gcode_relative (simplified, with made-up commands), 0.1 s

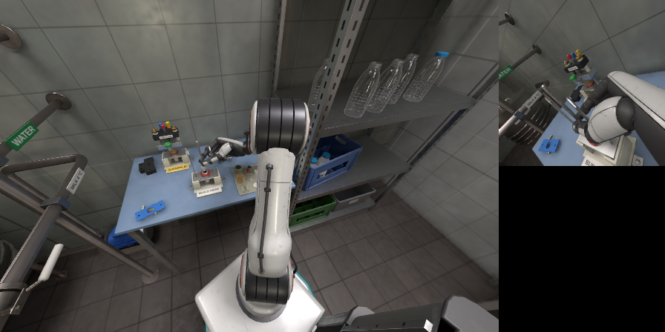R 554 -97 952, 9 94 -34, 99 -10 -2, 0, tips 21 56 176, 23 81 178, 9 64 89, -14 61 79, -31 59 72. Base. Camera 3 102 1461, 54 -46 -70, -65 -76 0

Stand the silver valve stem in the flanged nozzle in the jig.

G91 G1 X0.0 Y0.0 Z-1.9 A0.0 B0.0 C0.0 S0.1
